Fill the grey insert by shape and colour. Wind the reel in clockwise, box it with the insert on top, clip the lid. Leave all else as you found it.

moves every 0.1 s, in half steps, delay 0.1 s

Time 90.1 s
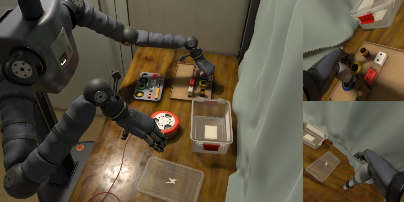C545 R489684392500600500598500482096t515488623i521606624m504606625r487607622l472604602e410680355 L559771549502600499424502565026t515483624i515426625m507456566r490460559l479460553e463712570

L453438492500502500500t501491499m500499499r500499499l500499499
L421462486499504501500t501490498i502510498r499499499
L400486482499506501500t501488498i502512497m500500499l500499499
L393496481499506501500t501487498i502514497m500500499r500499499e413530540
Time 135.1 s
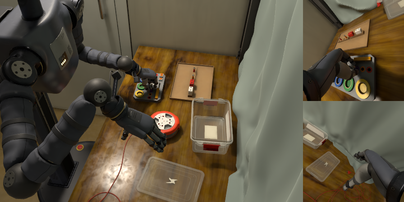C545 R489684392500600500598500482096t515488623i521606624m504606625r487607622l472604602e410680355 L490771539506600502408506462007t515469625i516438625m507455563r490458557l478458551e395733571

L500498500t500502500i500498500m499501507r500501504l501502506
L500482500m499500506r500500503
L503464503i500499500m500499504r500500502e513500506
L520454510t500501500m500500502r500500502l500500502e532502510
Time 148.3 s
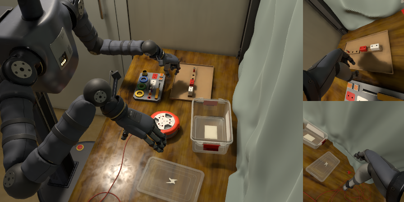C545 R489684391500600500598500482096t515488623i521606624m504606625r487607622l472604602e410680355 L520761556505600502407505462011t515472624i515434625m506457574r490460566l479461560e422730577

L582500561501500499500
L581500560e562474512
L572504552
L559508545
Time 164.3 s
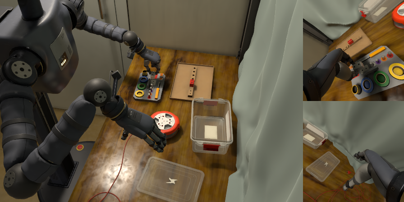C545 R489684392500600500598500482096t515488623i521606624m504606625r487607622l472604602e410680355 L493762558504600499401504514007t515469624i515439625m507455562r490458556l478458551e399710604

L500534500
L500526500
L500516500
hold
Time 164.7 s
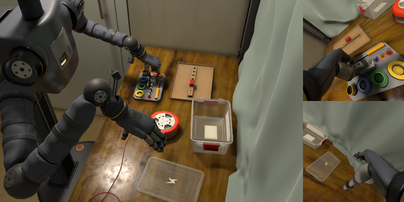C545 R489684392500600500598500482096t515488623i521606624m504606625r487607622l472604602e410680355 L493768558504600499401504513007t515469624i515439625m507455562r490458556l478458551e398713601

L500502500
hold
hold
L500506500
L500514500
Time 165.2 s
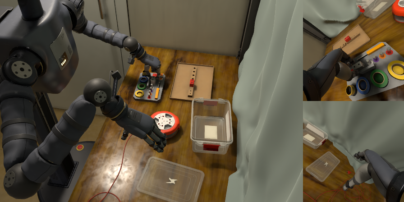C545 R489684392500600500598500482096t515488623i521606624m504606625r487607622l472604602e410680355 L493769558504600499401504513007t515469624i515439625m507455562r490458556l478458551e397713601

hold
hold
L500500500
hold
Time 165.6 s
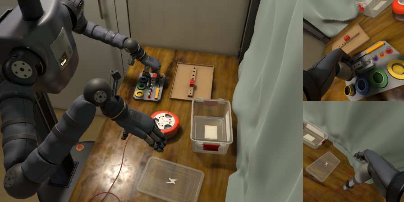C545 R489684392500600500598500482096t515488623i521606624m504606625r487607622l472604602e410680355 L493771558504600499401504513007t515469624i515439625m507455562r490458556l478458551e397714600

Lt501486496i502514496r500499500
L500498500t501495499i501505499
L500496500t500501500i500499500r500501500
Lt500502500i500498500r500501500
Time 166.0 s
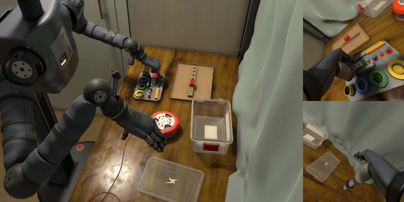C545 R489684392500600500598500482096t515488623i521606624m504606625r487607622l472604602e410680355 L493770558504600499401504513008t515470624i515438626m507455562r490457556l478458551e397714600

Lt500503500i500497500
Lt500504500i500496500
Lt500505500i500495500m500501505r500500503l500502504
Lt500503500m500501506r500501503l500501503
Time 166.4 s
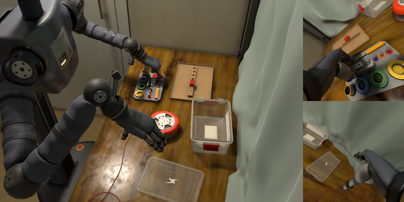C545 R489684392500600500598500482096t515488623i521606624m504606625r487607622l472604602e410680355 L493770558504600499401504513014t515474624i515434626m507455562r490459556l478458551e397714601

Lt500501500m499499507r500501507l501502506
L500496500t500501500i500497500m499500506l501501504
L500480500m500500502l500500503
L503466500m500500502r500500502l500500502
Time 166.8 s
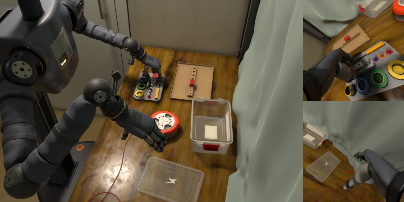C545 R489684392500600500598500482096t515488623i521606624m504606625r487607622l472604602e410680355 L493769558504600499401504513018t515476624i515430626m506456571r490460563l479461557e397714601

L527460494t500501500m500500502r500500502
L556462492r500500502
L581478487500502500500m500500502l501500501
L595492484m500500502
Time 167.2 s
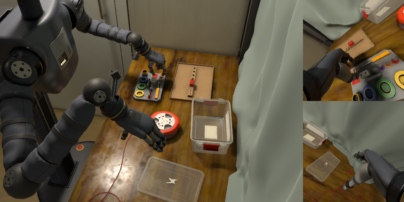C545 R489684392500600500598500482096t515488623i521606624m504606625r487607622l472604602e410680355 L501761556504600499401504513020t515477624i515429626m506456573r490460565l478461559e404714602

L600498482500502500500
L600498482
L600498482500502497500
L597500482
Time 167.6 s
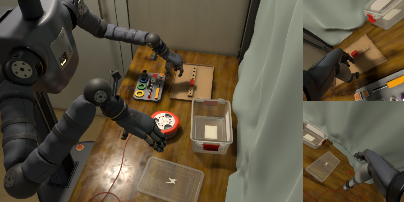C545 R489684392500600500598500482096t515488623i521606624m504606625r487607622l472604602e410680355 L523761553503600499401503515020t515477624i515429626m506456574r490460566l479461559e424718595

L586504483500502500500
L572508486
L548516492
L525520496500500497500
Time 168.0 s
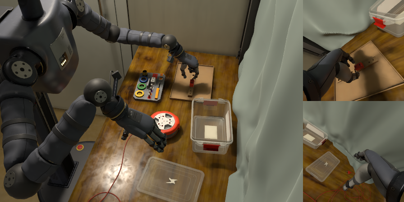C545 R489684391500600500598500482096t515488623i521606624m504606625r487607622l472604602e410680355 L541762549503600499401503516020t515477624i515429626m506456574r490460566l479461559e441719586

L508514500
hold
hold
L500500500
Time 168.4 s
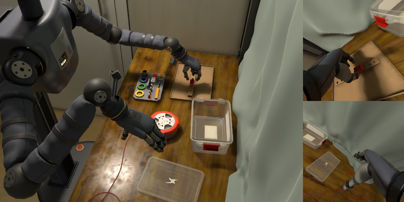C545 R489684392500600500598500482096t515488623i521606624m504606625r487607622l472604602e410680355 L543765549504600499401504516020t515477624i515429626m506456574r490460566l479461559e443720584

L500502500
L500512500
L499524499
L499526499
L500520500
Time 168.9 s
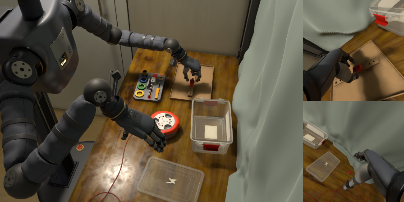C545 R489684392500600500598500482096t515488623i521606624m504606625r487607622l472604602e410680355 L543767549504600499401504516020t515477624i515429626m506456574r490460566l479461559e443720583

L500510500
hold
L500500500
hold
Lt500496500i499506499
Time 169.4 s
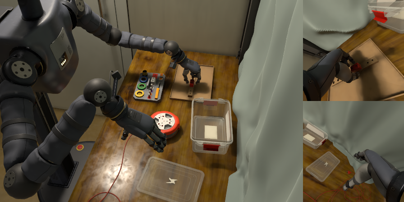C545 R489684392500600500598500482096t515488623i521606624m504606625r487607622l472604602e410680355 L543770549504600499401504516020t515477624i515429626m506456574r490460566l479461559e442721582

hold
Lt500496500i500506500
Lt500496500i500504500
Lt500496500i500504500
